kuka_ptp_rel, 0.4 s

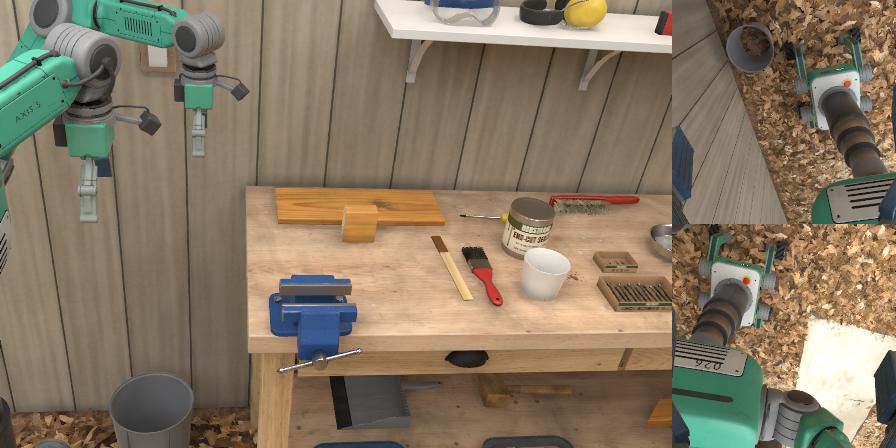R joints 160 27 63 87 -32 -106 53, 353 -179 414, 0 -1 -100, 0 -100 1, 116. L joints 152 15 45 76 -29 -92 37, 485 183 333, 0 -1 -100, 0 -100 1, 116. Torso joints 233. Base. Camera 548 -1101 964, 15 83 -53, 99 -12 9

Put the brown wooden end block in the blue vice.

R: PTP_REL {A1 0.23, A2 -0.41, A3 0.17, A4 -0.01, A5 0.26, A6 0.00, A7 0.35}
L: PTP_REL {A1 0.43, A2 0.61, A3 -0.08, A4 0.75, A5 -0.08, A6 0.22, A7 0.02}
SET_base({forward 103.4, left -25.7, turn_left -0.01})
